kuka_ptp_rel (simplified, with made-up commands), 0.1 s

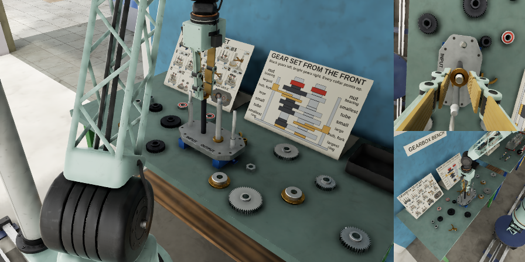R joints -29 31 107 0 42 119, 659 347 236, 0 -1 -100, 100 1 0, 36. Torso joints 155. Camera -160 -394 798, 61 57 -55, 69 -73 0

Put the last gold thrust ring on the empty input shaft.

PTP_REL {A1 0.06, A2 1.01, A3 0.58, A4 -0.01, A5 -1.60, A6 -0.05}
GRIP(26.7)
